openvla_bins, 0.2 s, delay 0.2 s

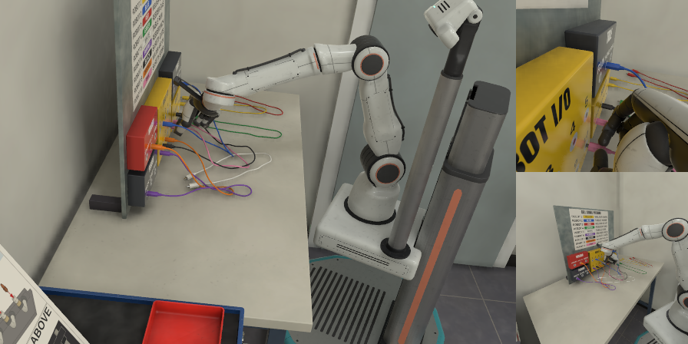R -256 -135 1715, -57 66 48, 9 -54 84, 0, tips 25 53 155, 27 79 157, 9 64 89, -14 61 80, -31 59 72. Base. Camera 918, 11 -83 -55

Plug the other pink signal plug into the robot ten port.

125 128 127 128 128 128 0 128 128 128 128 128 128 128 128 128 128 128 128 128 128 128 128 128 128
